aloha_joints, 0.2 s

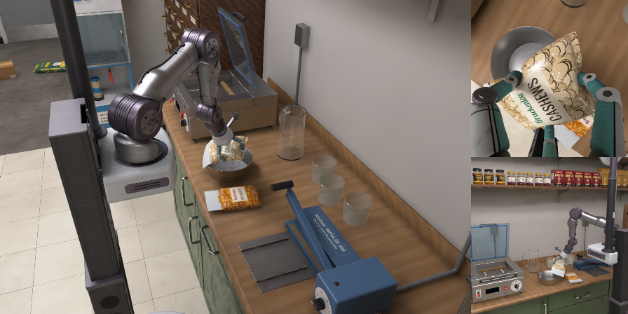R joints -37 61 120 -33 124, 396 251 152, 41 30 -86, 11 -95 -29, 79, tips 0 -49 123, 38 22 123, -39 23 123. Torso joints 891. Camera 0 -934 939, 28 79 -55, 94 -33 0
[-0.639, 1.073, 2.098, -0.570, 2.166, 0.66, 0.000, -0.049, 0.123, 0.038, 0.022, 0.123, -0.039, 0.023, 0.123, 0.891]

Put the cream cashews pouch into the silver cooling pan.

[-0.711, 1.120, 1.837, -0.316, 2.158, 0.53, 0.000, -0.038, 0.123, 0.025, 0.015, 0.122, -0.025, 0.015, 0.122, 0.891]
